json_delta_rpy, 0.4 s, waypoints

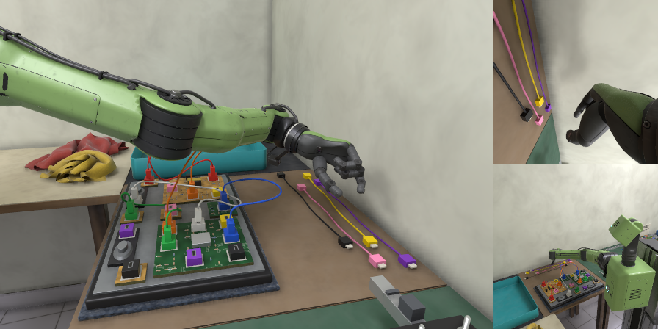R 224 -786 114, -83 -30 -47, 30 -95 8, 16, tips 15 25 124, 15 69 125, 7 43 74, -10 40 66. Base. Camera -369 -682 359, 94 14 -32, 15 -99 -1

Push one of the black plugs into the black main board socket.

{"arm": {"position": {"x": -1.0, "y": 2.8, "z": -54.0}, "rotation": {"roll": 4.5, "pitch": -1.4, "yaw": 1.8}, "thumb": {"thumb_x": 0.1, "thumb_y": 0.1, "thumb_z": 0.0}, "index": {"index_x": -0.2, "index_y": -0.3, "index_z": 0.0}, "middle": {"middle_x": -0.1, "middle_y": 0.3, "middle_z": -0.1}, "ring": {"ring_x": 0.0, "ring_y": 0.0, "ring_z": -0.2}}}
